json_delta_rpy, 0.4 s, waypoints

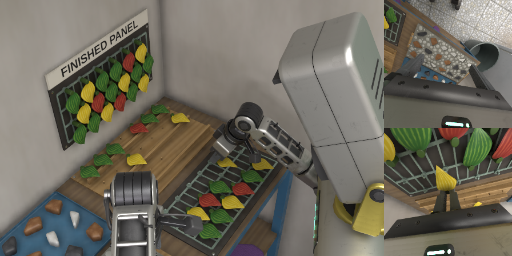R 359 -408 60, 40 -13 -91, 38 93 3, 9. L 385 123 300, 0 0 -100, 0 100 0, 110. Base. Camera 197 544 1042, 18 -72 -67, -97 -23 -1

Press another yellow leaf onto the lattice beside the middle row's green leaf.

{"right": {"position": {"x": -16.5, "y": 13.3, "z": -20.3}, "rotation": {"roll": 0.2, "pitch": 0.2, "yaw": 0.0}, "grip": 0.06}, "left": {"position": {"x": 0.1, "y": -0.1, "z": 0.0}}, "base": {"forward": 0.1, "left": 0.0, "turn_left": 0.0}}
